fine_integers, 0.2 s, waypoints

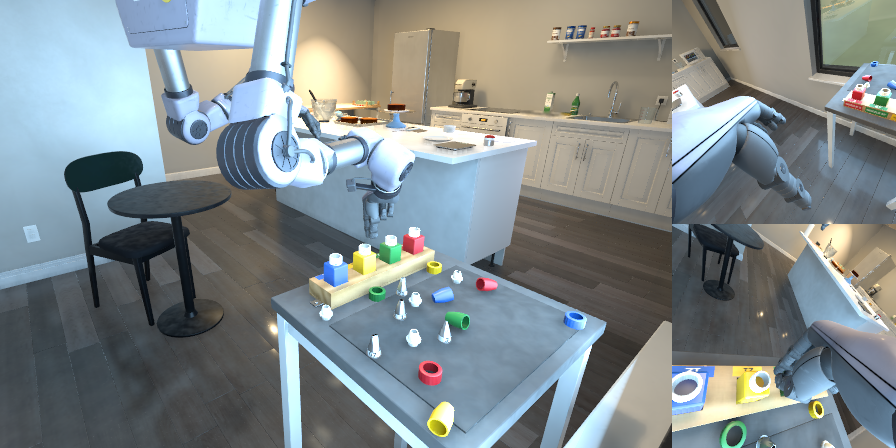R 253 -239 984, 0 0 -100, 71 71 0, 0, tips 15 41 121, 21 53 126, 5 48 125, -12 41 59, -27 39 54. L 459 194 1146, -18 -27 -95, -77 64 -3, 96, tips 15 12 123, 26 -105 124, 5 -106 125, -16 -106 122, -40 -102 103. Base. Camera -470 -720 1347, 72 59 -37, 63 -77 1
25339,-23915,98405,-12029,-28987,-5,0,1534,4110,12115,2089,5281,12628,500,4838,12451,-1155,4125,5929,-2741,3882,5392,45943,19416,114583,12003,-25875,2419,9600,1504,1199,12309,2592,-10543,12444,500,-10619,12530,-1612,-10634,12168,-3972,-10202,10318,0,0,0

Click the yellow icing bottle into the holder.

23265,-23501,97438,-12010,-28986,-14,0,1452,4324,12008,2076,4974,12511,500,4924,12503,-1167,4112,5973,-2738,3921,5367,45926,19476,114505,12193,-25789,2470,9600,1500,1196,12309,2592,-10542,12444,500,-10618,12530,-1612,-10633,12168,-3972,-10202,10319,-12,-39,8
